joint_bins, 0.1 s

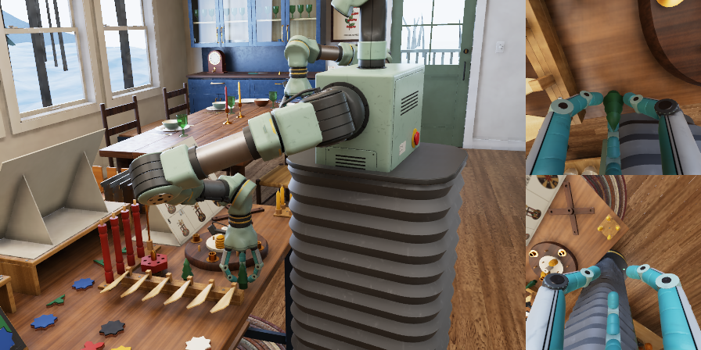R joints 114 69 -99 120 -117 120 -15, 389 -352 355, 0 0 -100, -90 -43 0, 44, tips 0 -30 146, 26 15 147, -26 15 147. L joints 72 36 -117 127 -152 85 19, 309 149 37, 1 0 -100, 53 -85 0, 34, tips 0 25 146, 22 -13 146, -21 -12 146. Torso joints 486. Base. Camera -333 1087 672, 49 -82 -30, -86 -51 -3

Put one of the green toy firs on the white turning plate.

128 128 128 128 128 128 128 79 128 128 128 128 128 128 128 128 128 128 128 128 128 128 128 128 49 128 127 128 127 128 128 129 129 128 128 128 128 128
